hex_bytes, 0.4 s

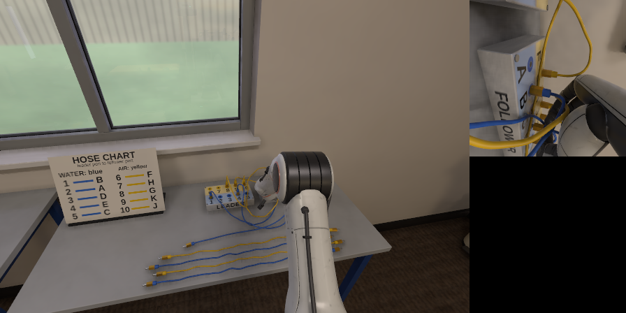R 283 704 816, 80 53 28, -31 -4 95, 0, tips 24 52 155, 26 78 158, 9 64 89, -14 60 80, -31 59 73. Base. Camera 775, 0 56 83, 100 0 0

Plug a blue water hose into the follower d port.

85A7E681F7CE799851FFF800800800800800800800800800800800800800800800800800800
